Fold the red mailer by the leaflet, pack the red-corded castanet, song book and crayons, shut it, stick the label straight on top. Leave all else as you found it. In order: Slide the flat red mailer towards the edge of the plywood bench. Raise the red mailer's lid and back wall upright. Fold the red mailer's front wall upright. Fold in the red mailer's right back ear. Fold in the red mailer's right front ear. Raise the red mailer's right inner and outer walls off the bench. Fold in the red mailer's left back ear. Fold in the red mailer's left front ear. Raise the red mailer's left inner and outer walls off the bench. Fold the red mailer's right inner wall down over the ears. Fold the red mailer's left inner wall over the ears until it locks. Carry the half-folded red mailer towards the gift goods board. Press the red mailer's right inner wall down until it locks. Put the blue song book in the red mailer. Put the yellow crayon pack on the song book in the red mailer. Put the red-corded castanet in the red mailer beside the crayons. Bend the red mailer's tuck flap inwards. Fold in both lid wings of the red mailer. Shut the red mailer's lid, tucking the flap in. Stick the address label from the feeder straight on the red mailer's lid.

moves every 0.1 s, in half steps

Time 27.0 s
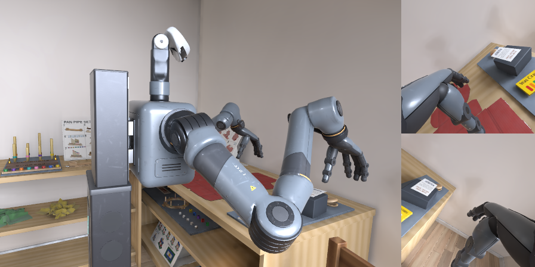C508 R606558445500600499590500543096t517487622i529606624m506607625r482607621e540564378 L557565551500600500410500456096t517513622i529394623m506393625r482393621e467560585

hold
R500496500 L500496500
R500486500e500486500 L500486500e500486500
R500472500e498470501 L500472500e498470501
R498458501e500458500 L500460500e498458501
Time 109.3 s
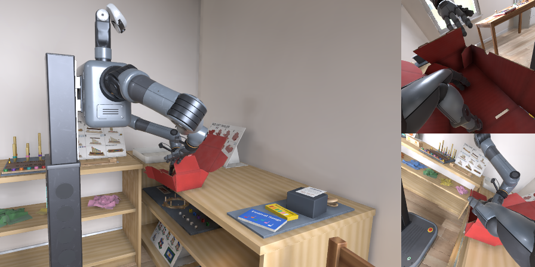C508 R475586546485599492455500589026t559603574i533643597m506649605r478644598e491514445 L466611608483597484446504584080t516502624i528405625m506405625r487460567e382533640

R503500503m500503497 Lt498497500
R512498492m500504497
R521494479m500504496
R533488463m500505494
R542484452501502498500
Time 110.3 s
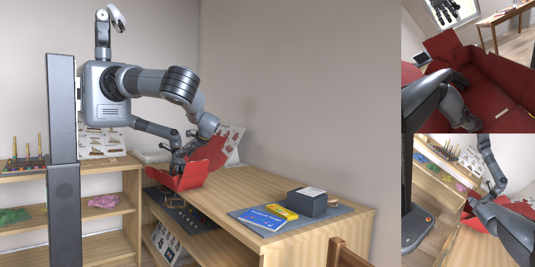C508 R492574533497600498450500587029t559603574i533643597m506656598r478645596e487495434 L466611608483597484446504584079t516501623i528405625m506405625r487460567e382533640

R533454569503492489500m500502497e532522536
R517468597498494494500m500499500e549550565 Lt499498501
R502484610497496497500e552560583
R489500608498498499500m500500499
R482508593 Lm500507501
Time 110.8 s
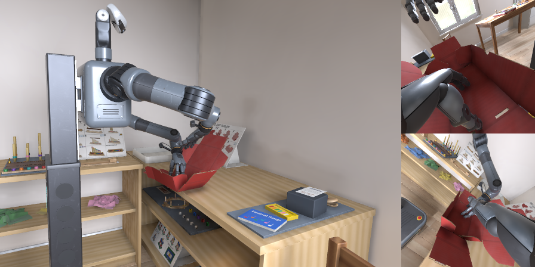C508 R493569559502600497446503584028t559603574i533643597m506652603r478644597e498507452 L466611608483597484446504584079t517501624i528405625m506405625r487460567e382533640

R481510568m500501498
R487508541
R495506518m500501498 Lt499499500
Rm500503497
hold
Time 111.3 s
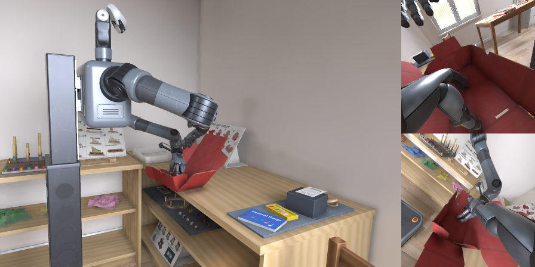C508 R491570566502600497447503585027t559603574i533643597m506651605r478644597e501512461 L466611608483597484446504584079t517501624i528405625m506405624r487460567e382533640

R501502502
Rt501499501i500499501
Rt513489507i499493508m500497503r501495505 Lt500499500
Rt522462524i498485515m500486512r504465521
Rt509433540i497470522m500472518r508418512 Lm500506502
Rt473412544i497470519m500463515r508405472
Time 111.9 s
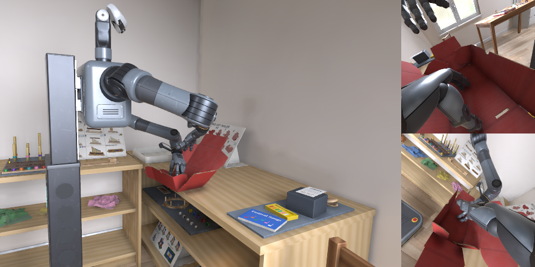C508 R491570566502600498447503585038t576583587i532633607m506642613r480624612e500512460 L466611608483597484446504584079t517501624i528405625m506405624r487460567e382533640

Rt440417528r505433452
Rm500486502
Rt468472498m500494501 Lt499500500
Rt488490497i500499501m500497500r500500494
Rr500501496
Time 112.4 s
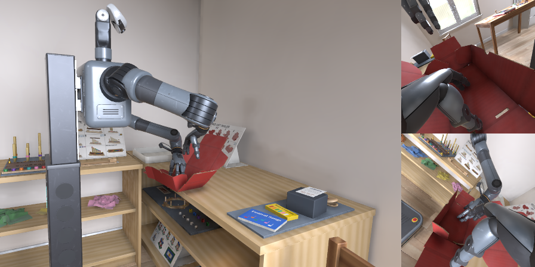C508 R491570566502600498447503585096t519488622i529607623m506608625r487540570e500512460 L466611608483597484446504584079t517501624i528405625m506405625r487460567e382533640

hold
R501502504498498501500t499501500i500498501m500498500r500500499
R499506511t500501500
R495512518499498502500t500503501i500496501m500496500 Lm500505501
R491516526499496502500
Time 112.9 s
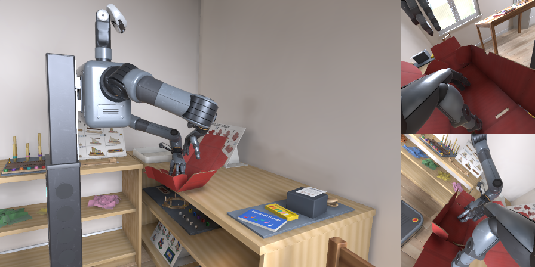C508 R490571568501600497446503584096t517489622i529604624m506605624r487540567e501514462 L466611608483597484446504584079t517501624i528405625m506405625r487460567e382533640

R490520530499496502500t500505501m500496500 Lt500501499
R491522532499496504500t500506501i500498500m500499500
R491522532499496504500t500513503i500494502m500495501r500500498
R490522530499496502500t500503500i500496500m500496500r500500499
R490522530499496502500t500503499i500496500m500495500r500500501
